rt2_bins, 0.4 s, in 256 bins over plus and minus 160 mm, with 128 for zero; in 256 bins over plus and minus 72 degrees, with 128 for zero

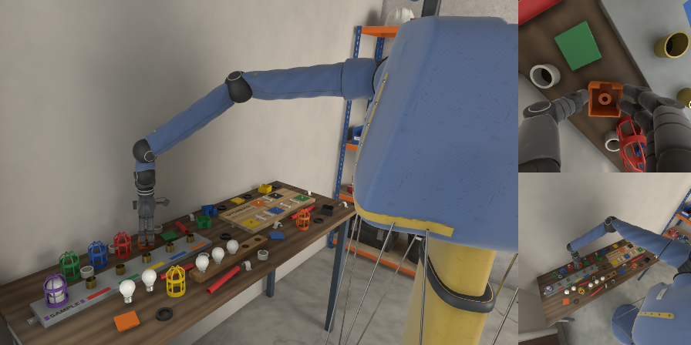R 920 -133 39, 0 0 -100, -42 91 0, 51, tips 0 -36 176, 15 38 178, -15 37 178. Base. Camera 239 964 744, 21 -92 -32, -97 -23 5

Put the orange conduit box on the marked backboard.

0 128 128 130 128 128 128 195 128 126 129 128 128 127 128 128 128 128 128 128
